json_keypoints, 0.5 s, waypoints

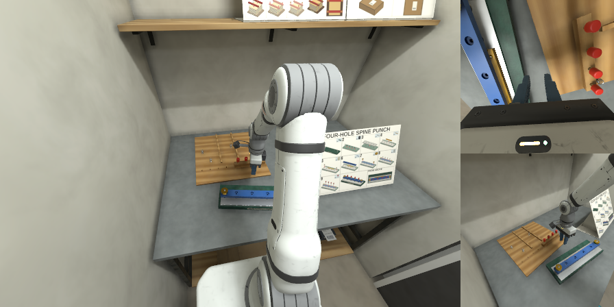R 520 -68 97, 0 0 -100, 97 -26 0, 26. Base. Camera 6 136 692, 73 -13 -67, -17 -98 0
{"arm": {"points": [520.1, -68.1, 216.8, 497.8, -62.2, 96.9, 541.9, -74.0, 96.8]}, "base": [0.0, 0.0, 0.000]}

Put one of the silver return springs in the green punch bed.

{"arm": {"points": [620.1, 36.1, 206.8, 598.6, 26.9, 87.0, 640.2, 45.7, 86.7]}, "base": [-0.1, 0.0, 0.000]}
